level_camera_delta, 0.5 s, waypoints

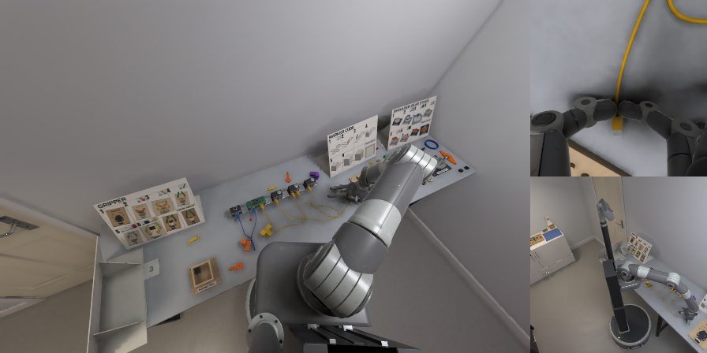R 526 1039 521, 0 100 1, -90 -1 44, 0, tips 0 -14 158, 30 117 163, 0 9 160, -30 118 163. Base. Camera 1044, 0 83 56, 100 0 0

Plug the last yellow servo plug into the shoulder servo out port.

R491456500501492499499t500503498i500495504m500495497r500496502 B500500500
